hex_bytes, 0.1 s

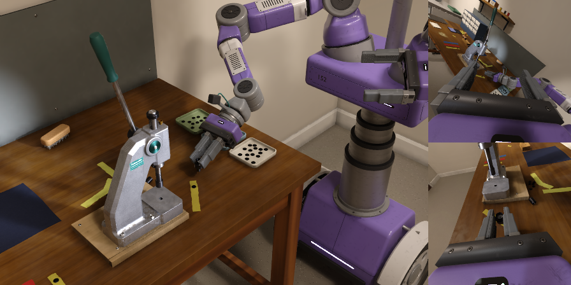R -50 807 1078, -59 45 -68, -75 0 66, 20. L 311 525 983, -99 7 15, 11 -37 92, 94. Camera 887, -1 57 82, 100 2 0

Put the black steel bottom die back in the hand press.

87B8028C182B84A7E9FFF800800800800800800000
